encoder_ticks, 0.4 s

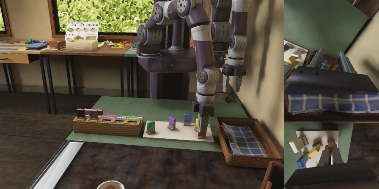R joints -18 51 15 95 0 19 118, 445 -61 55, 0 0 -100, 99 -17 0, 12. L joints -8 -2 50 122 0 10 5, 276 161 146, 0 0 -100, 5 100 0, 50. Torso joints 670. Base. Camera 1214 -479 525, -91 20 -36, 21 98 0
1838,2628,2218,3129,2044,2261,3396,12,1962,2022,2620,3433,2043,2167,2106,50,670,0,0,2048

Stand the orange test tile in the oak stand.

1838,2612,2215,3139,2045,2271,3394,10,1962,2021,2620,3433,2043,2167,2106,50,670,0,0,2048
